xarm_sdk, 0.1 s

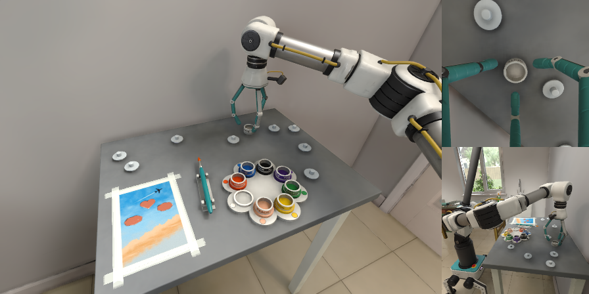R 803 -178 36, 0 0 -100, -35 94 0, 63, tips 0 -38 200, 33 19 200, -33 19 200. Base. Camera 244 174 441, 72 -31 -62, -39 -92 1
arm.set_servo_cartesian([803.2, -178.0, 36.5, 179.9, 0.2, -159.4])
arm.set_gripper_position(306)
arm.move_thumb(0.0, -38.1, 199.9)
arm.move_index(32.6, 18.7, 199.5)
arm.move_middle(-33.1, 18.8, 199.6)
base.move(0.0, 0.0, 0.0)

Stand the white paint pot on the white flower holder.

arm.set_servo_cartesian([802.6, -177.6, 21.6, 179.9, 0.2, -159.4])
arm.set_gripper_position(222)
arm.move_thumb(0.0, -26.8, 199.9)
arm.move_index(24.0, 13.7, 199.5)
arm.move_middle(-23.4, 13.7, 199.6)
base.move(0.0, 0.2, 0.0)
